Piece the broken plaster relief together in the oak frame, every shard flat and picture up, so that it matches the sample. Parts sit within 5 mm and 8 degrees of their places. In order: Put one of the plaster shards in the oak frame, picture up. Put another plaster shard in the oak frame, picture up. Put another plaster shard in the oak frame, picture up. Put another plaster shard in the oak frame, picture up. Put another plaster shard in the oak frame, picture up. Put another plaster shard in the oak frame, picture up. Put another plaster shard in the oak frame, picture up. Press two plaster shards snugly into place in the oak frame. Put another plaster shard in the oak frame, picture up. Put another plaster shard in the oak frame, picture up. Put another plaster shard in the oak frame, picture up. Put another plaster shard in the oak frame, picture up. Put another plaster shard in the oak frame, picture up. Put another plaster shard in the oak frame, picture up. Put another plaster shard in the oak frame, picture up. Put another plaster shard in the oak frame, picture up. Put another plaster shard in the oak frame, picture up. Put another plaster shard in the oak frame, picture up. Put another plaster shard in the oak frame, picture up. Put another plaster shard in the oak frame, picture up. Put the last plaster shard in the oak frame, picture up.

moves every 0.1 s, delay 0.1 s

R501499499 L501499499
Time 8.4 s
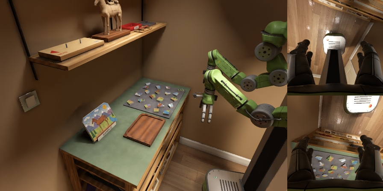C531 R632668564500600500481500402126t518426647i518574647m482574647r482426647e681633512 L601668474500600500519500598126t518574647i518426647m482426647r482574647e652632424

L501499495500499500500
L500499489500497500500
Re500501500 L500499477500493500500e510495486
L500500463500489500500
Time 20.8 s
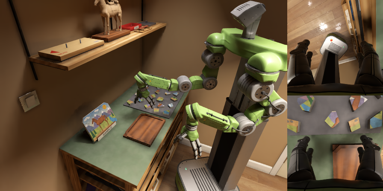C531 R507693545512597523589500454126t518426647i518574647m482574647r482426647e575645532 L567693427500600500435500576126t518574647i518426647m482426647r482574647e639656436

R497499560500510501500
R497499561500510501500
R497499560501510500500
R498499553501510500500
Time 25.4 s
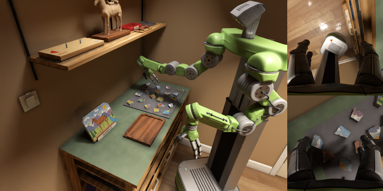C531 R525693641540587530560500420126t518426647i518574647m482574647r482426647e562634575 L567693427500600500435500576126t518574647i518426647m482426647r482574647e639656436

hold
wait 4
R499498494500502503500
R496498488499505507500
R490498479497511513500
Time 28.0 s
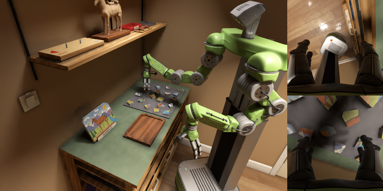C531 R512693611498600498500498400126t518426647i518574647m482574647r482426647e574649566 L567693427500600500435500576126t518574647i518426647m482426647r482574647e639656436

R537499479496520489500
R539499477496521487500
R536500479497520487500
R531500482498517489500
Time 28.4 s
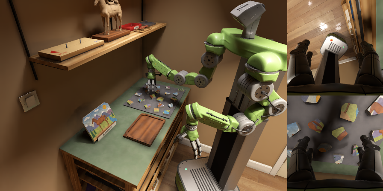C531 R528693602512599493471496404126t518426647i518574647m482574647r482426647e581647560 L567693427500600500435500576126t518574647i518426647m482426647r482574647e639656436

R525500486498513491500
R519500489499509493500
R512500493499505495500
R506500496499503497500
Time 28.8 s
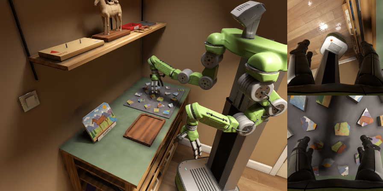C531 R538693597521597489455499411126t518426647i518574647m482574647r482426647e585642557 L567693427500600500435500576126t518574647i518426647m482426647r482574647e639656436

R503499498
R502499499
hold
hold
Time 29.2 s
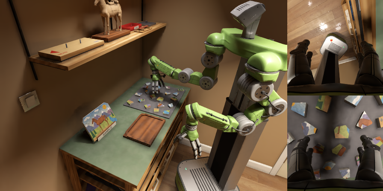C531 R539693596522597487453499412126t518426647i518574647m482574647r482426647e585642557 L567693427500600500435500576126t518574647i518426647m482426647r482574647e639656436

hold
R499499492502503500500t500503500i500497500m500497500r500503500
R496500483503506500500t500508500i500492500m500492500r500508500
R492501468505512501500t500512500i500488500m500488500r500512500e507503482
R488501455506517502500t500511500i500489500m500489500r500511500e511505476
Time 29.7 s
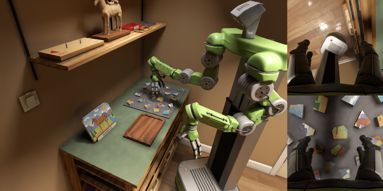C531 R537694592522597489447502415121t518432647i518568647m482568647r482432647e587643553 L567693427500600500435500576126t518574647i518426647m482426647r482574647e639656436

R486502445507520503500t500508500i500489500m500489500r500511500e512510473
R485502442507521503500t500506500i500489500m500489500r500511500e511512475
R486502446506520503500t500505500i500489500m500489500r500511500e508511479 Le500500500
R488502455505518502500t500505500i500489500m500489500r500511500
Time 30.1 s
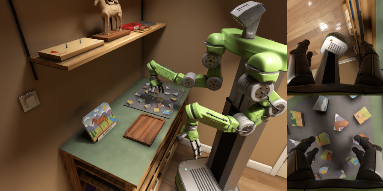C531 R531695569515599495425508434096t518443647i518554647m482554647r482446647e592647542 L567693427500600500435500576126t518574647i518426647m482426647r482574647e639656436

R491502466503514502500t500507500i500489500m500489500r500511500e503505489
R494501475502510502500t500508500i500489500m500489500r500511500e503501492
R497500484501506502500t500509500i500496500m500496500r500504500
R499499491500504501500t500509500i500495500m500495500r500505500
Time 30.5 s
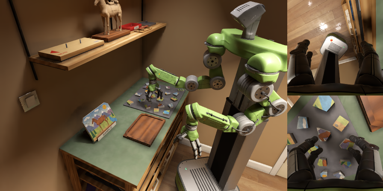C531 R527695555512599498414509450075t518451647i518542647m482542647r482458647e593649538 L567693427500600500435500576126t518574647i518426647m482426647r482574647e639656436

Rt500509500
R500499499t500499499i500495499m500495499r500505499
Rt500511498i500479496m500479496r500521496
Rt500501500i500498500m500498500r500502500
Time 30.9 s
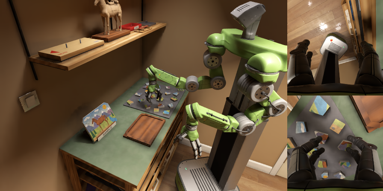C531 R527695554511599497413509452064t518458647i518537647m482537647r482463647e593649538 L567693427500600500435500576126t518574647i518426647m482426647r482574647e639656436

Rt500514499i500487498m500487498r500513498
Rt500499501i500510502m500510502r500490502
R501500501i500508501m500508501r500492501
hold
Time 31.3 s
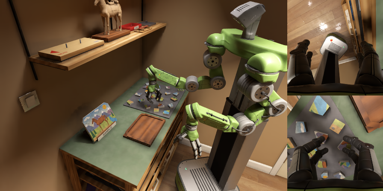C531 R527695554511599497413509452048t518466646i518530646m482530646r482470646e593649538 L567693427500600500435500576126t518574647i518426647m482426647r482574647e639656436

hold
Rt500499500
hold
hold
B496499495
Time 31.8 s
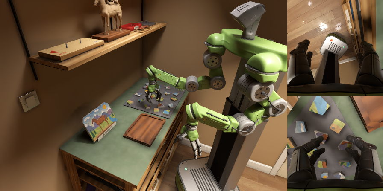C531 R527696554511599497413509452059t518463647i518538647m482538647r482462647e593649538 L567693427500600500435500576126t518574647i518426647m482426647r482574647e639656436

B486496481
B473493463
B464491452
B463490451
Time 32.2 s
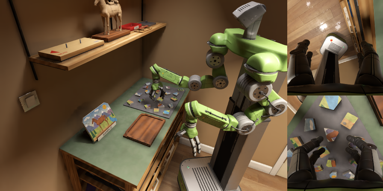C531 R542696569511599496409509460059t518463647i518538647m482538647r482462647e608649547 L570693438500600500443500582126t518574647i518426647m482426647r482574647e644656441

B471492461
B484495478
hold
hold
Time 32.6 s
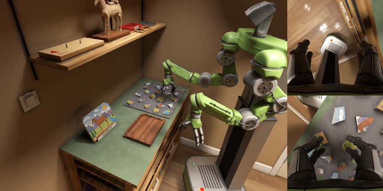C531 R558695581510599495406508467059t518462647i518538647m482538647r482462647e619649554 L577692449499600499449500586126t518574647i518426647m482426647r482574647e647656445

hold
hold
hold
hold
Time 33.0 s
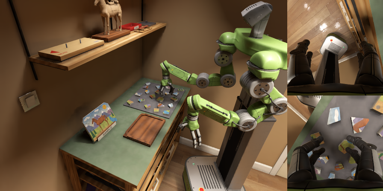C531 R556696580511599495406509467059t518462647i518538647m482538647r482462647e619649554 L574693448500600500449500586126t518574647i518426647m482426647r482574647e647656445

hold
hold
hold
hold
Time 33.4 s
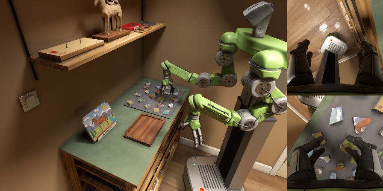C531 R556696580511599495406509467059t518462647i518538647m482538647r482462647e619649554 L575693448500600500449500586126t518574647i518426647m482426647r482574647e647656445

R498500493501503501500
R495500484502507501500
R488502469503512501500e499505491
R481503455505518503500e498503487
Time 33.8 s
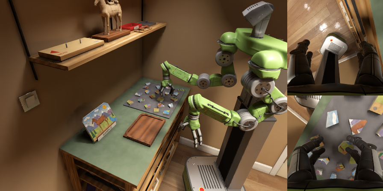C531 R553696573509600497403508477059t518462647i518538647m482538647r482462647e619651552 L575693448500600500449500586126t518574647i518426647m482426647r482574647e647656445

R481504444506522504500
R486504440505524504500
R501505447504523504500e512513485
R515507458504520505500e523511489
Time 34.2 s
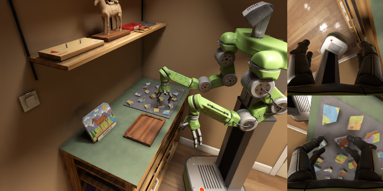C531 R548698550504600503401504511059t518462647i518538647m482538647r482462647e620655545 L574693448500600500449500586126t518574647i518426647m482426647r482574647e647656445

R518513473502514504500
R512517486500508502500
R506514495
R502509499
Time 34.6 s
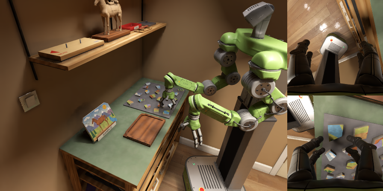C531 R553704543501600505403500524059t518462647i518538647m482538647r482462647e627660543 L575693448500600500449500586126t518574647i518426647m482426647r482574647e647656445

R500505500
R500503500
R501501500
R502501500
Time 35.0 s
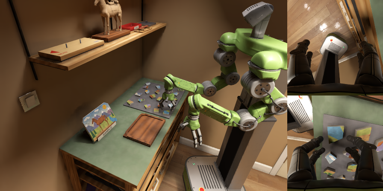C531 R553706542501600505403500524059t518462647i518538647m482538647r482462647e627661543 L575693448500600500449500586126t518574647i518426647m482426647r482574647e647656445

hold
hold
hold
R499504500t500506500i500494500m500494500r500506500
R498508500t500511500i500489500m500489500r500511500
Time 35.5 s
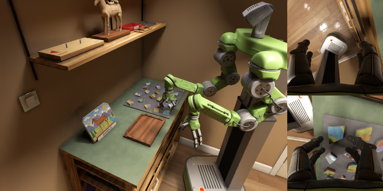C531 R553707542501600505403500524059t518463647i518538647m482538647r482462647e627662543 L575693448500600500449500586126t518574647i518426647m482426647r482574647e647656445

R499509500500501500500t500512500i500488500m500488500r500512500
R500507500t500513500i500488500m500488500r500512500
Rt500512500i500487500m500487500r500513500
Rt500504499i500494499m500494499r500506499
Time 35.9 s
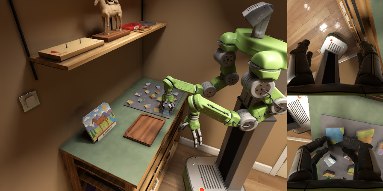C531 R552710542502600505403500525034t518476647i518525647m482525647r482475647e626663543 L575693448500600500449500586126t518574647i518426647m482426647r482574647e647656445

Rt500508498i500488497m500489497r500511497
Rt500509497i500488496m500490496r500510496
Rt500510497i500486496m500490497r500510497
Rt500511496i500485495
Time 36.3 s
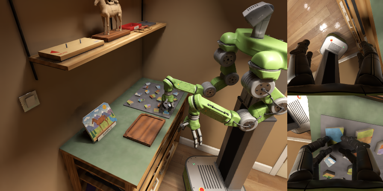C531 R552710542501600505403500525028t518479647i518522647m482513644r482487644e626663543 L575693448500600500449500586126t518574647i518426647m482426647r482574647e647656445

Rt500512496i500484494m500495498r500505498
Rt500513496i500482494m500496498r500504498
R502500500t500514495i500481493m500496498r500504498
R502494500i500479493m500496498r500504498
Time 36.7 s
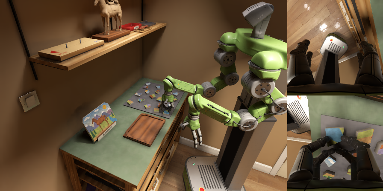C531 R552710542501600505403500525028t518479647i518522647m482507642r482493642e626663543 L575693448500600500449500586126t518574647i518426647m482426647r482574647e647656445

R500486499500498500500t500515494i500478492m500495498r500505498
R494477492500489500500t500516494i500477491m500494497r500506497
R489473483500479500500t500517493i500475490m500493497r500507497
R483480476500471500500
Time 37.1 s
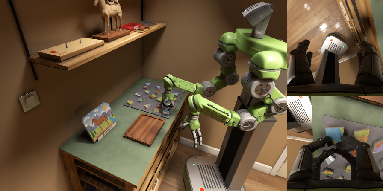C531 R550703540501600505401500514027t518479647i518522647m482506642r482494642e623659542 L575693448500600500449500586126t518574647i518426647m482426647r482574647e647656445

R479491471500465500500t500519493i500473489m500491496r500509496
R478498469500462500500t500520492i500472488m500490495r500510495
R478499469500462500500
R478499469500462501500
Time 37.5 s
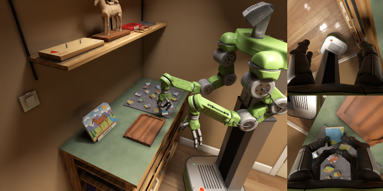C531 R541700528499600505407501464027t518479647i518523647m482506641r482494641e614655538 L575693448500600500449500586126t518574647i518426647m482426647r482574647e647656445

R478499470499463501500
R480499474499467501500e482490490
R484500478499471501500
R488501482499478501500
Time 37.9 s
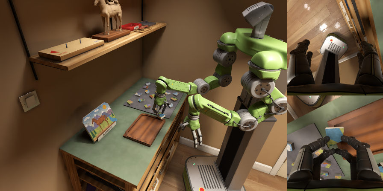C531 R532699516497600504437501422027t518479647i518523647m482506641r482494641e607651534 L575693448500600500449500586126t518574647i518426647m482426647r482574647e647656445

R491502487500484500500
R495501493500490500500
R498502497499495501500
R499503499499498501500
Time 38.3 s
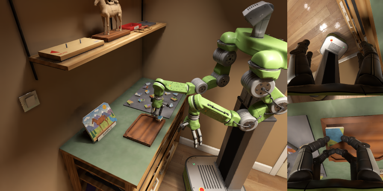C531 R529701511496600503455501411027t518479647i518523647m482506641r482494641e604650532 L575693448500600500449500586126t518574647i518426647m482426647r482574647e647656445

R501503500
R501503501
R501502501
hold
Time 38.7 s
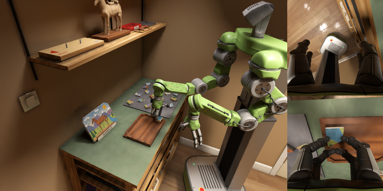C531 R528702510496600502456500410027t518479647i518523647m482506641r482494641e604651532 L575693448500600500449500586126t518574647i518426647m482426647r482574647e647656445

R501500500
hold
hold
hold
